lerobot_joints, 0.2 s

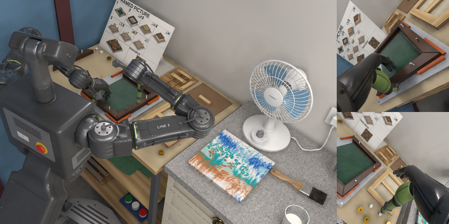R joints 92 47 -74 132 66 -98 81, 412 -138 201, 0 0 -100, 100 0 0, 96, tips 15 -12 123, 21 106 124, 4 106 125, -13 107 122, -28 104 102. L joints 87 37 -104 134 37 -88 87, 395 97 55, 7 16 -99, -97 22 -4, 41, tips 15 -19 124, 24 -74 125, 6 -75 125, -10 -41 64, -21 -39 58. Torso joints 380. Base. Camera -531 -720 1191, 64 32 -70, 52 -85 8
{"right_j1.pos": 92.0, "right_j2.pos": 46.6, "right_j3.pos": -73.8, "right_j4.pos": 132.2, "right_j5.pos": 65.7, "right_j6.pos": -97.8, "right_j7.pos": 80.5, "right_grip.pos": 100, "right_thumb_x.pos": 14.9, "right_thumb_y.pos": -12.0, "right_thumb_z.pos": 123.1, "right_index_x.pos": 21.1, "right_index_y.pos": 105.6, "right_index_z.pos": 124.2, "right_middle_x.pos": 3.9, "right_middle_y.pos": 106.3, "right_middle_z.pos": 125.3, "right_ring_x.pos": -12.6, "right_ring_y.pos": 106.7, "right_ring_z.pos": 121.6, "right_little_x.pos": -28.2, "right_little_y.pos": 104.4, "right_little_z.pos": 102.2, "left_j1.pos": 87.1, "left_j2.pos": 36.6, "left_j3.pos": -104.0, "left_j4.pos": 134.1, "left_j5.pos": 37.3, "left_j6.pos": -87.8, "left_j7.pos": 87.1, "left_grip.pos": 42, "left_thumb_x.pos": 15.2, "left_thumb_y.pos": -18.8, "left_thumb_z.pos": 124.2, "left_index_x.pos": 23.6, "left_index_y.pos": -74.3, "left_index_z.pos": 125.0, "left_middle_x.pos": 6.3, "left_middle_y.pos": -74.5, "left_middle_z.pos": 125.4, "left_ring_x.pos": -9.9, "left_ring_y.pos": -41.0, "left_ring_z.pos": 64.1, "left_little_x.pos": -21.1, "left_little_y.pos": -38.9, "left_little_z.pos": 57.8, "t1.pos": 379.7, "forward.pos": 0.0, "left.pos": 0.0, "turn_left.pos": 0.0}

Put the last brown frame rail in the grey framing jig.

{"right_j1.pos": 92.1, "right_j2.pos": 46.6, "right_j3.pos": -73.8, "right_j4.pos": 132.1, "right_j5.pos": 65.7, "right_j6.pos": -97.9, "right_j7.pos": 80.5, "right_grip.pos": 100, "right_thumb_x.pos": 14.9, "right_thumb_y.pos": -12.0, "right_thumb_z.pos": 123.1, "right_index_x.pos": 21.1, "right_index_y.pos": 105.6, "right_index_z.pos": 124.3, "right_middle_x.pos": 3.9, "right_middle_y.pos": 106.3, "right_middle_z.pos": 125.3, "right_ring_x.pos": -12.6, "right_ring_y.pos": 106.7, "right_ring_z.pos": 121.6, "right_little_x.pos": -28.2, "right_little_y.pos": 104.3, "right_little_z.pos": 102.2, "left_j1.pos": 90.8, "left_j2.pos": 40.0, "left_j3.pos": -100.0, "left_j4.pos": 135.4, "left_j5.pos": 43.2, "left_j6.pos": -90.1, "left_j7.pos": 87.1, "left_grip.pos": 38, "left_thumb_x.pos": 15.2, "left_thumb_y.pos": -22.8, "left_thumb_z.pos": 124.2, "left_index_x.pos": 23.6, "left_index_y.pos": -73.1, "left_index_z.pos": 125.2, "left_middle_x.pos": 6.3, "left_middle_y.pos": -72.5, "left_middle_z.pos": 124.4, "left_ring_x.pos": -9.9, "left_ring_y.pos": -40.2, "left_ring_z.pos": 66.4, "left_little_x.pos": -20.7, "left_little_y.pos": -38.8, "left_little_z.pos": 59.5, "t1.pos": 379.1, "forward.pos": 0.0, "left.pos": 0.0, "turn_left.pos": 0.0}
